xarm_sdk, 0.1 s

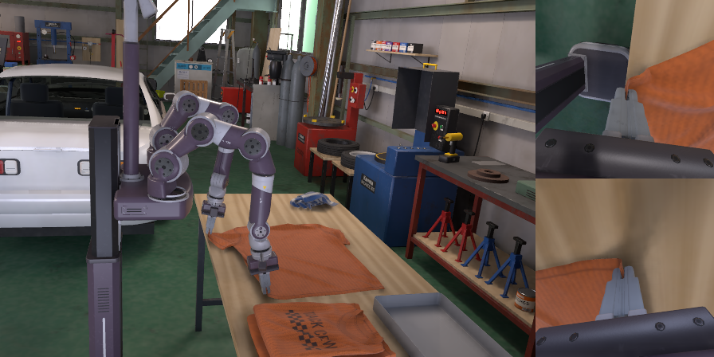R 380 -290 853, 18 0 -98, -98 1 -18, 3. L 252 218 861, -16 0 -99, 98 -8 -16, 3. Base. Camera -19 -1736 1654, 24 93 -27, 97 -23 7
right.set_servo_cartesian([380.2, -289.7, 853.2, -169.8, 0.2, -90.5])
right.set_gripper_position(24)
left.set_servo_cartesian([252.4, 218.1, 861.2, -171.0, 0.7, 85.3])
left.set_gripper_position(27)
base.move(0.0, 0.0, 0.0)

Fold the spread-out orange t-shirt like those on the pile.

right.set_servo_cartesian([380.4, -289.7, 852.9, -169.8, 0.2, -90.4])
right.set_gripper_position(0)
left.set_servo_cartesian([251.7, 216.7, 860.6, -170.7, 1.2, 85.3])
left.set_gripper_position(7)
base.move(0.0, 0.2, 0.0)
